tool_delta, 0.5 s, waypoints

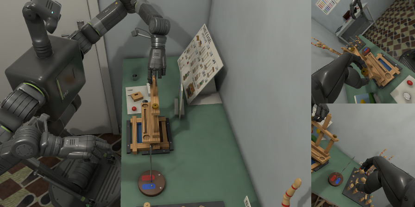R -184 710 474, 42 91 6, 90 -42 14, 46, tips 15 16 124, 24 77 125, 6 77 125, -10 40 66, -21 39 59. L -12 728 888, 0 100 1, 11 -1 99, 31, tips 15 -24 125, 24 -70 125, 7 -70 125, -10 -40 66, -22 -39 60. Base. Camera 1021, 0 71 71, 100 0 0

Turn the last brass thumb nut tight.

R500500500500500500499i500500500m500500500r500500500l500500500 L502498499501500398501t500500500i500501500r500500500l500499499 B500500500
